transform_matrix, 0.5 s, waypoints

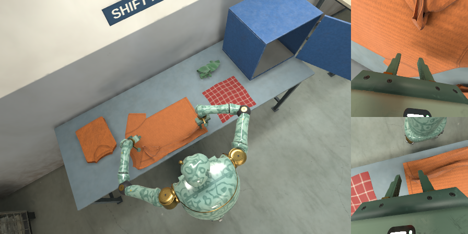R 444 -233 83, -25 1 -97, 0 100 1, 46. L 635 288 65, 37 -31 -88, -1 94 -34, 45. Base. Camera 16 81 1547, 39 -10 -92, -48 -87 -11
right matrix: -0.967 0.003 -0.255 0.444 0.000 1.000 0.011 -0.233 0.255 0.010 -0.967 0.083; gripper: 0.046
left matrix: -0.930 -0.007 0.368 0.635 -0.131 0.940 -0.314 0.288 -0.344 -0.340 -0.875 0.065; gripper: 0.045
base: 0.000 0.000 0.000

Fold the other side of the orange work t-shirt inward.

right matrix: -0.967 0.003 -0.255 0.444 0.000 1.000 0.012 -0.233 0.255 0.011 -0.967 0.084
left matrix: -0.913 -0.014 0.407 0.695 -0.021 1.000 -0.012 0.260 -0.407 -0.020 -0.913 0.126
base: 0.001 0.000 0.000
